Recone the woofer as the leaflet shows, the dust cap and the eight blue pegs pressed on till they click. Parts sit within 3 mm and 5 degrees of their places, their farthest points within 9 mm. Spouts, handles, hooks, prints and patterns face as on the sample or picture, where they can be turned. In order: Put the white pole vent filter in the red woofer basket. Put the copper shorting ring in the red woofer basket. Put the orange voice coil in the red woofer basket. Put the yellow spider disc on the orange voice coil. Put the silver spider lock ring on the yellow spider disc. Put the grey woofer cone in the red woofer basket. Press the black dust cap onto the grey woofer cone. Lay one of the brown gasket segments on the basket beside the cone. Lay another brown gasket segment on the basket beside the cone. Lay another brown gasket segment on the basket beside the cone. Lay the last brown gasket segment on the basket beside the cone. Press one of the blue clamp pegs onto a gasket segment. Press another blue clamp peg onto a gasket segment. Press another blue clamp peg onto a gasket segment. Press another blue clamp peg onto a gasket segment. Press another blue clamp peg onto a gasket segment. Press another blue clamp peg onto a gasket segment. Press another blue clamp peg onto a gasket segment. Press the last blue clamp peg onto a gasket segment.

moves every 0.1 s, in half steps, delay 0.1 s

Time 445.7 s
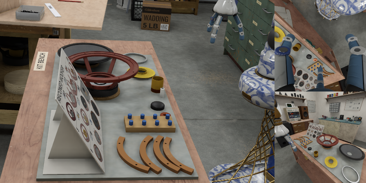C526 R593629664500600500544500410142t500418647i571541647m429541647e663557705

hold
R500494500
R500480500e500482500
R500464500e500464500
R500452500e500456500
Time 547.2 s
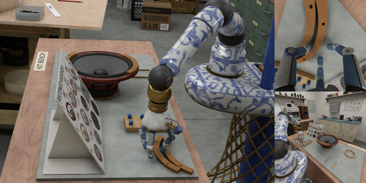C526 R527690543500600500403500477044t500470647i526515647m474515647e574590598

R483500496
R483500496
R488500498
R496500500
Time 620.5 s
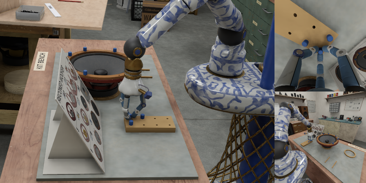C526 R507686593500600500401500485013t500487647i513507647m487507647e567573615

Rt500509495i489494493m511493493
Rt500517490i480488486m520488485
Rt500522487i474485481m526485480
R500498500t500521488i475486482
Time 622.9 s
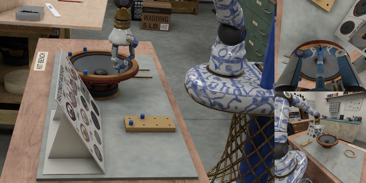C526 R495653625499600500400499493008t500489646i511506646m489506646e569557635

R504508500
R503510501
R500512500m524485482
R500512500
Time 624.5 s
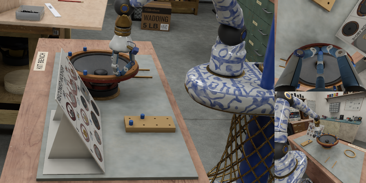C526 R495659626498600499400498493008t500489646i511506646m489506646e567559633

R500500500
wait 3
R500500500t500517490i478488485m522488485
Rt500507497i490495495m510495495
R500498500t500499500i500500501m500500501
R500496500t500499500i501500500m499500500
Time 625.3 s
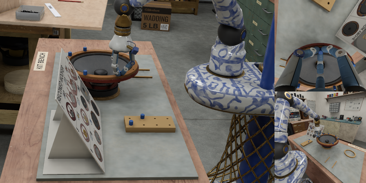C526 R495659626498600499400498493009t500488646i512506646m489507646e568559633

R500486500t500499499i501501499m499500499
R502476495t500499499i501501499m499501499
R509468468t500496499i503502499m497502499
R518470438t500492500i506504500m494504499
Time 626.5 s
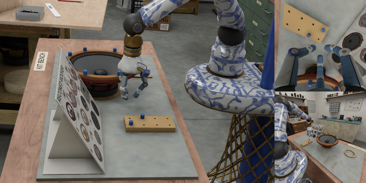C526 R506668590499600500400499494029t500478646i519511647m480511647e572567617

R511566463
R505554485
R501540497
R500530500
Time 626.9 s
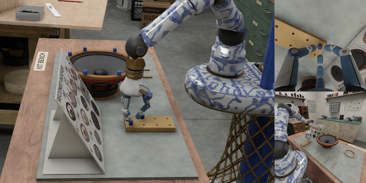C526 R508682581500600500400500494029t500478646i519511647m480511647e570575610

R500516500
R500504500
hold
hold
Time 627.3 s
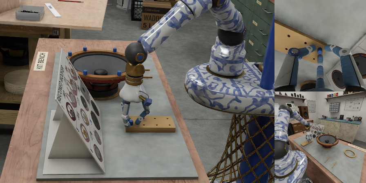C526 R508686581499600500400499494029t500478646i519511647m480511647e569577609

Rt500505500i496497500m505498500
hold
Ri496497500m505497500
Rt500505500i495498500m505497500
Rt500505500i495498500m505497500
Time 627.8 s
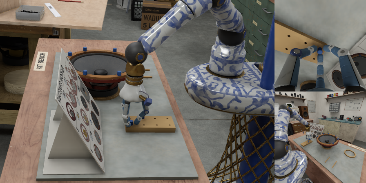C526 R508686581499600500400499494019t500483646i515509647m485509647e569577610

Ri495498500m505497500
Rt500505500i495497500m505497500
Rt500504498i495496497m506496496
Rt500512493i485491490m516491489
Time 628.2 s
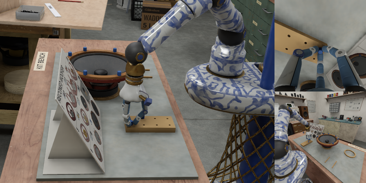C526 R508686581499600500400499494011t500486647i512507648m488507648e569577610

Rt500519488i476486482m524486481
R500492500t500520488i475486481m525485481
R500478500
R500466504
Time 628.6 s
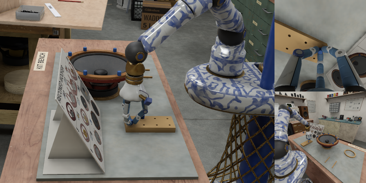C526 R508685581499600500400499494008t500488646i511506646m490506646e569577610

R499460509
R499450524
R499440546
R498432564
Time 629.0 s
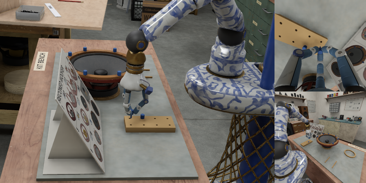C526 R508675585499600499400499494008t500488646i511506646m490506646e571571613

R496430575e518452544
R496432580502498499500
R497434581
R496438584502498499500
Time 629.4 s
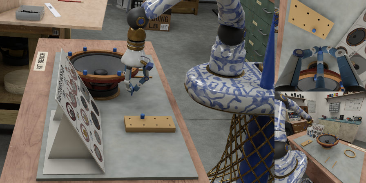C526 R508661601499600499400499493008t500488646i511506646m490506646e575561623

R497442588
R496448590502498499500
R496454595
R495464597502498499500
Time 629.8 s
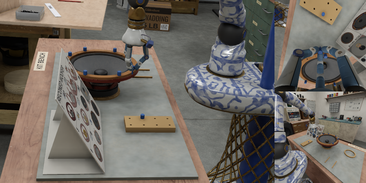C526 R507649620499600500400499492008t500488646i511506646m490506646e579552636

R496474601
R497486603502496499500
R495498604e496494528
R495508604e491500519
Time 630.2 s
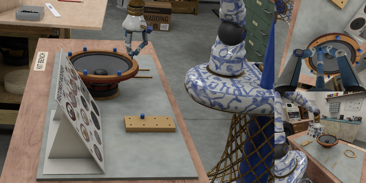C526 R506644645499600500401499490008t500488646i510506646m490506646e580548648

R495516602500498500500
R496522599
R496526595
R497528577502500499500
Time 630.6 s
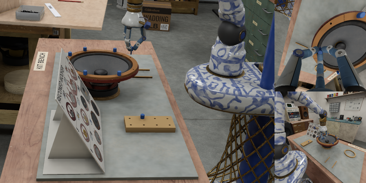C526 R505649667499600499401499489008t500488646i510506646m490506646e576549652

R497528551
R501522528
hold
hold
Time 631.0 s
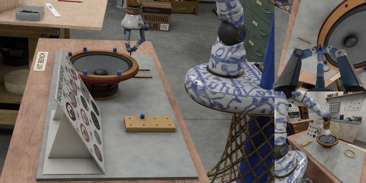C526 R505653674500600500401500489008t500488646i510506646m490506646e572550653

hold
R498502501
R498506501497500499500
R499510498497500497500
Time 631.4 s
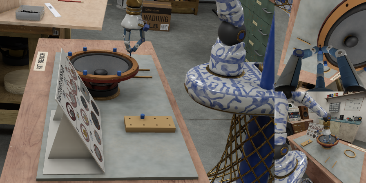C526 R505654674500600499401500489008t500488646i510506646m490506646e571550653

R500512500
R500512500
R500510500t500520488i476485482m523485483
R500510500
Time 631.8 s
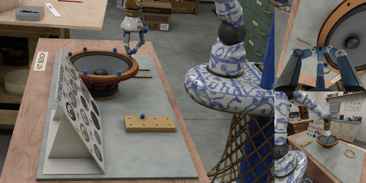C526 R505656674501600499401501489008t500488646i510506646m490506646e570551653

R500512500
R500514500
R500514500
R500514500
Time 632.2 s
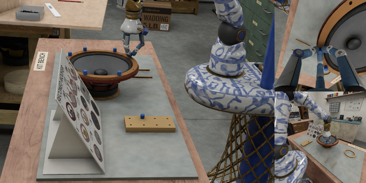C526 R504658674501600499401501489008t500488646i510506646m490506646e569552652

R500516500
R499516498
R497516499
hold
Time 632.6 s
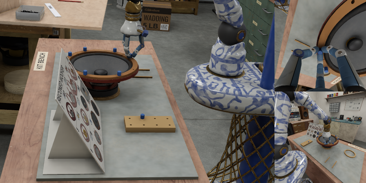C526 R505660674501600499401501489008t500488646i510506646m490506646e568552652

R499510498t500519489i476486482m525486482
R500504500
R500500500
hold
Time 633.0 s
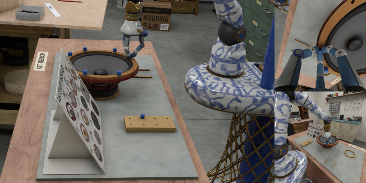C526 R505660674501600499401501489008t500487646i510506646m490506646e568552652

hold
R500500500t500514492i482490488m518490488
Rt500504498i495497497m506497497
R500498500t500499500i501500500m499500500
R500496500t500499500i501501500m499501500
R500488500t500498500i501501500m499501500
R500478496t500498499i501501499m499501499
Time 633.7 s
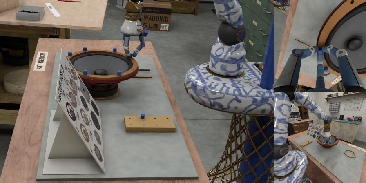C526 R504658674501600498401501489014t500485646i512507646m487507647e568552652

R506468472t500494500i505503500m494503500
R510466442t500493500i507504500m493504499
R515476416t500495501i506503501m494504501e535490481
R518490402
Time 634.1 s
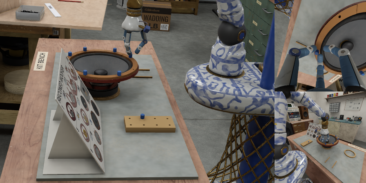C526 R506652665501600499401500489025t500479646i517510646m483510646e573550652

R517500395
R517506395500502500500
R517514395
R518520397500500500500
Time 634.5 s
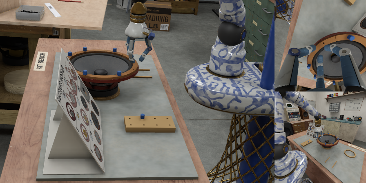C526 R510653643501600499401500490028t500478647i519511647m481512647e579549647

R519526399
R518532402
R518540404501500502500e499522444
R517544404e499526440
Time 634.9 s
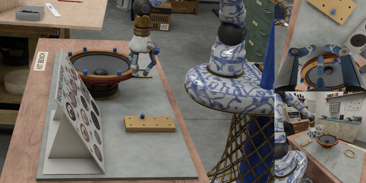C526 R514659621501600500401501490028t500478647i519511647m480512647e580551638

R516550407e496532443
R516556413e492536445
R514564423
R510568435498502501500t500499500
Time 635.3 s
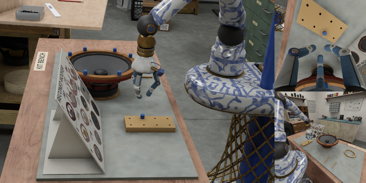C526 R518673599500600501401500490028t500478647i519511647m481512647e578561622

R505562461
R503550486
R500538500
R499530503
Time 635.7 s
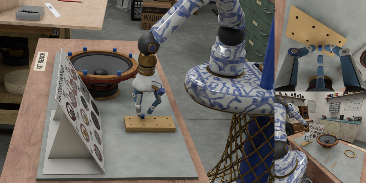C526 R519683594500600500400500491029t500477647i519511647m481512647e576566616

R501516502
R501506502
hold
hold
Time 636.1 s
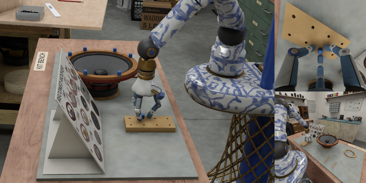C526 R518687594500600500400500491029t500477647i519511647m481512647e574568615

R500498500t500503500i498499500m503498500
Rt500505500i496498500m505497500
Rt500505500
Rt500505500i496498500m505497500
Rt500505500i496497500m505497500
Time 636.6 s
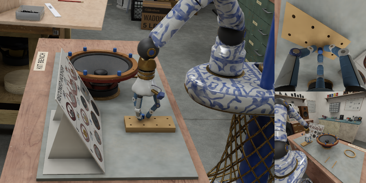C526 R518686594500600500400500491021t500481647i516509647m484509647e574568616

Rt500505500i496497500m505497500
Rt500505500i496497500m505497500
Rt500501500i495497500m502499500
Rt500507496i490495494m510494494
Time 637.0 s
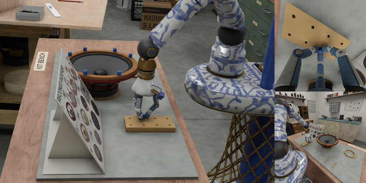C526 R518686594500600500400500491012t500486647i513507647m488507648e574568616

Rt500515491i481489487m520488486
R500498500t500522487i474486480m527484479
R500486500t500520488i475486481m526485480
R500474500
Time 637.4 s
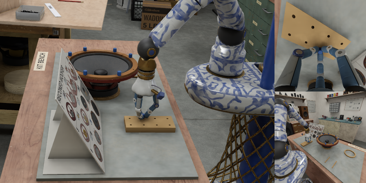C526 R518686594500600500400500491009t500487646i511506646m490506647e574568616

R501464502i476486482
R499456507
R494444528
R489434548500498500500
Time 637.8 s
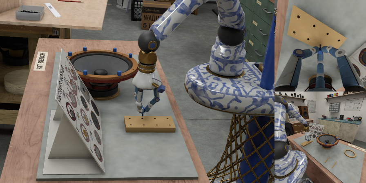C526 R518679595500600500400500490008t500488646i511506646m490506646e576564619

R484436567
R483444579502496499500e510468546
R481450584
R480454588502496499500
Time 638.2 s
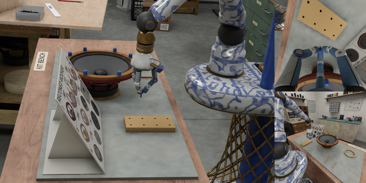C526 R515666608499600500401499489008t500488646i511506646m490506646e579556629

R479458591500496500500
R481460590
R482464588502498499500
R482472581502498499500
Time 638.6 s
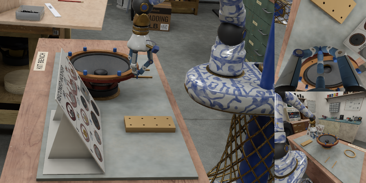C526 R511656628499600499401499486008t500488646i511506646m490506646e580551640

R485488563
R492500542
R496502521
hold
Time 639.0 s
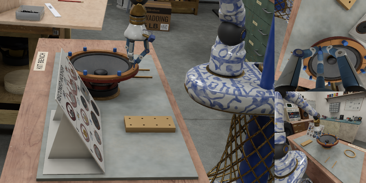C526 R508653642500600500401500485008t500488646i511506646m490506646e579549646

hold
hold
R500504500m525484480
R500508500503500501500
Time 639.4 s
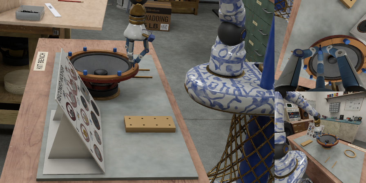C526 R508653642500600500401500485008t500488646i511506646m490506646e578549646

R500510500
R500510500
R500512500
R500512500
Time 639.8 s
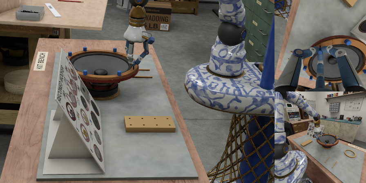C526 R508655642499600501401499485008t500488646i511506646m490506646e578550645

R500512500
R500512500
R500512500
R500512500
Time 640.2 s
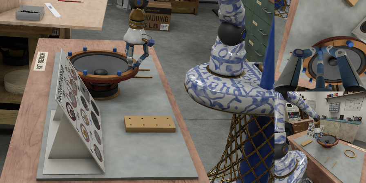C526 R508658642499600501401499485008t500488646i511506646m490506646e576551644

R500514500
R498516501e495506489
R498516501e495506487
R498516501
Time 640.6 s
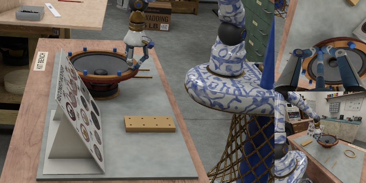C526 R508660643499600501401499485008t500487646i511506646m490506646e576551643

R498516501i477487483m524484481
R498512501i476487483m525486482
R500506500
R500502500
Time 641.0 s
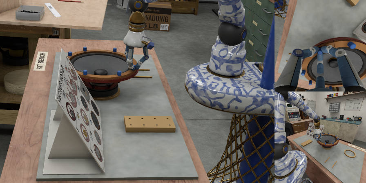C526 R508660642499600501401499485008t500487645i511505645m490506646e575551642

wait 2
R500502500t500516492i480489487m521488486
R500500500t500506497i492496495m508495495
Rt500499500i501500500m499500500
R500498500t500499500
R500488500t500498500i501501500m499501500
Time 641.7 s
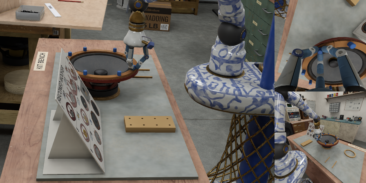C526 R508659642499600501401499485011t500486646i512506646m489507647e576551642

R503474501t500498500i501501500m499501500
R516452502t500495499i504503499m495503499
R531436502t500489500i510506500m489506499
R550430505t500484501i514508501m485508500
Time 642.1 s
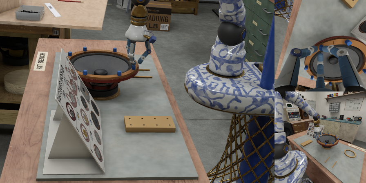C526 R510652643499600501401499485018t500482646i514508646m486508646e579549645

R564430508499500498500t500482501i517510501m483509501
R568434508t500481501i517510501m483510501
R567442509499500498500t500481500i517510500m483510500
R554456506t500481500i517510500m483510500
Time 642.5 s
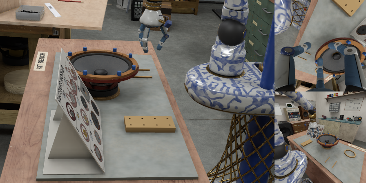C526 R525636644499600500401499485067t500457647i535520647m465520647e597542668

R536470504t500482500i517510500m483510500
R518486501t500482500i517510500m483510500
R506496500t500482500i517510500m483510500
Rt500482499i517510499m484510499
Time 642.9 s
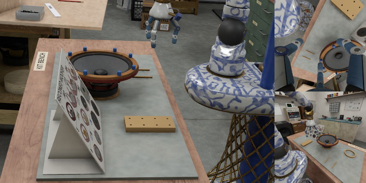C526 R530632645499600500401499485107t500437647i553530647m447530647e601542675

Rt500486500i516509499m484509499
hold
Rt500494500
hold
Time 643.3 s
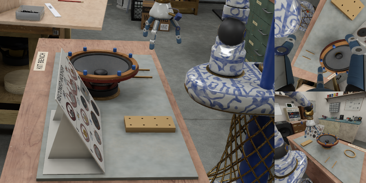C526 R530632645500600500401500485142t500420647i571540646m429541646e601542675

hold
hold
hold
hold
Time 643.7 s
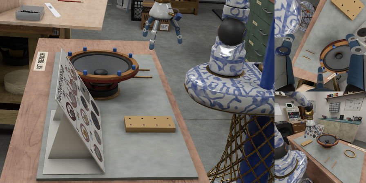C526 R530632645500600500401500485142t500417647i571541646m429541646e601542675

hold
hold
hold
hold
